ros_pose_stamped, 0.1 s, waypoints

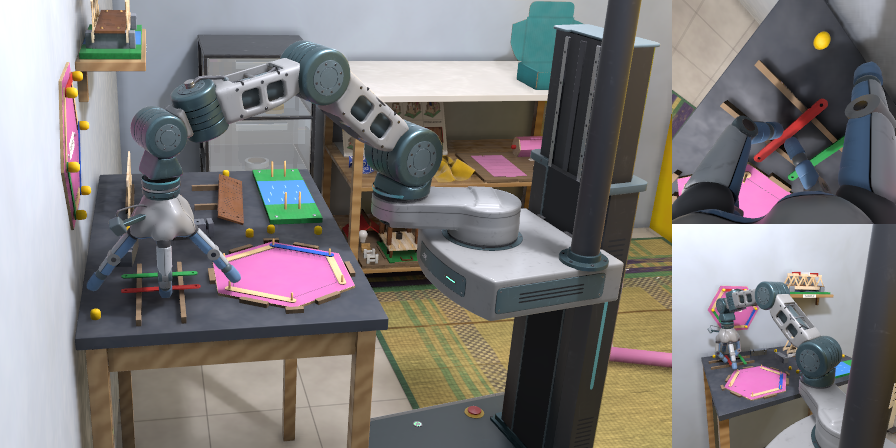R 696 48 809, 0 0 -100, -16 -99 0, 10, tips 0 -15 157, 114 0 146, 0 14 158, -114 0 146. Camera 903 1321 1442, -34 -86 -38, -93 35 4
pose: {position: {x: 0.6956, y: 0.0482, z: 0.8090}, orientation: {x: 0.997, y: -0.078, z: -0.002, w: 0.000}}
gripper: {position: 0.0099}
thumb: {thumb_x: 0.0000, thumb_y: -0.0149, thumb_z: 0.1572}
index: {index_x: 0.1143, index_y: 0.0000, index_z: 0.1464}
middle: {middle_x: 0.0000, middle_y: 0.0139, middle_z: 0.1575}
ring: {ring_x: -0.1143, ring_y: 0.0000, ring_z: 0.1463}

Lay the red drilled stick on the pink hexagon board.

pose: {position: {x: 0.6920, y: 0.0464, z: 0.8183}, orientation: {x: 0.997, y: -0.078, z: -0.001, w: 0.000}}
gripper: {position: 0.0000}
thumb: {thumb_x: 0.0000, thumb_y: -0.0126, thumb_z: 0.1559}
index: {index_x: 0.1129, index_y: 0.0000, index_z: 0.1475}
middle: {middle_x: 0.0000, middle_y: 0.0089, middle_z: 0.1551}
ring: {ring_x: -0.1130, ring_y: 0.0000, ring_z: 0.1474}
